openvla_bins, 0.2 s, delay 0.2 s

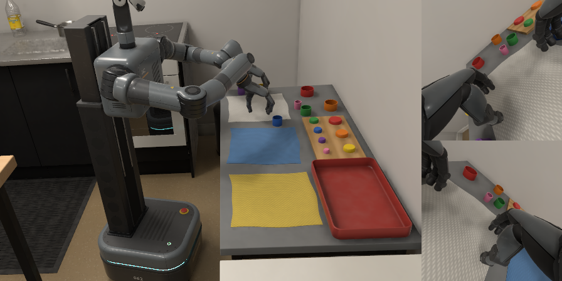R 204 -133 1741, 6 86 51, 100 -4 -6, 55, tips 17 11 124, 27 82 125, 6 83 125, -16 83 121. L 207 -230 1897, 6 85 52, -100 4 5, 55, tips 17 -11 124, 27 -82 125, 6 -82 125, -16 -83 121. Base. Camera 829, -7 -86 -51

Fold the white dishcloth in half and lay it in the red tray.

128 130 129 128 128 128 145 128 128 128 128 128 128 128 128 128 128 128 128 128 131 130 126 128 128 145 128 128 128 128 128 128 128 128 128 128 128 128 128 128 128
